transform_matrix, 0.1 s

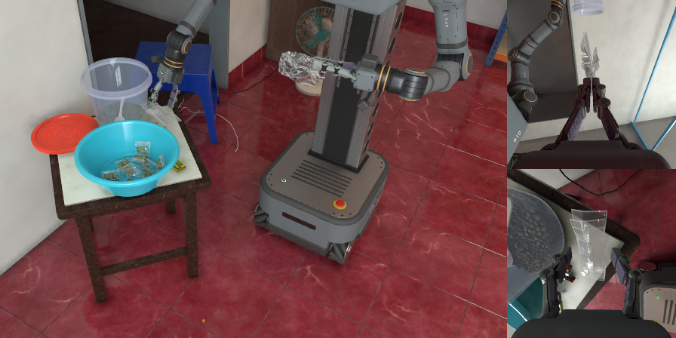R 326 -531 539, 31 -14 -94, -91 26 -34, 70. L 383 40 912, 15 -99 0, 99 15 0, 2. Camera 1461 429 1538, -67 -34 -66, -50 86 6
right matrix: -0.291 -0.905 0.310 0.326 -0.956 0.258 -0.142 -0.531 0.049 -0.338 -0.940 0.539; gripper: 0.070
left matrix: -0.002 0.988 0.154 0.383 0.004 0.154 -0.988 0.040 -1.000 -0.001 -0.004 0.912; gripper: 0.002

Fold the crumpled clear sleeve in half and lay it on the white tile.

right matrix: -0.291 -0.905 0.311 0.324 -0.956 0.258 -0.142 -0.530 0.048 -0.339 -0.940 0.545
left matrix: -0.001 0.988 0.154 0.383 0.003 0.154 -0.988 0.040 -1.000 -0.001 -0.003 0.912; gripper: 0.000
